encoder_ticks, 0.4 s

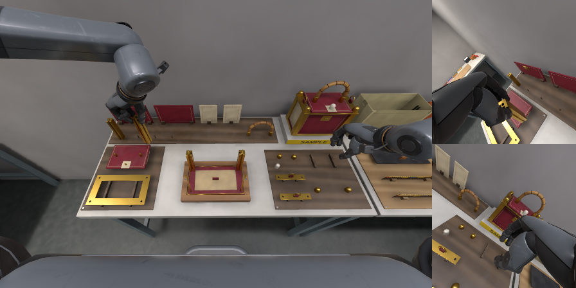R joints 66 120 -95 119 -95 22 -160, 436 -400 928, 0 0 -100, 100 1 0, 32, tips 17 22 123, 26 71 125, 6 71 124, -13 40 66. L joints 109 72 -111 110 -102 88 -53, 505 248 999, 1 -1 -100, -35 -94 1, 14, tips 16 -29 123, 25 -60 125, 6 -60 124, -13 -42 57. Torso joints 662. Base. Head 0 55. Camera 122 0 1406, 57 0 -82, 0 -100 0
2797,3410,962,3402,963,2297,233,32,17,22,123,26,71,125,6,71,124,-13,40,66,3287,2862,783,3303,886,3046,1448,14,16,-29,123,25,-60,125,6,-60,124,-13,-42,57,662,0,0,2048,2047,2674

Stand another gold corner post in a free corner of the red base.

2797,3411,963,3403,965,2298,231,33,17,22,123,26,72,125,6,71,124,-13,41,66,3307,2756,800,3239,1117,3201,1782,0,19,-49,117,24,-47,121,6,-53,121,-13,-43,57,661,0,0,2048,2049,2674
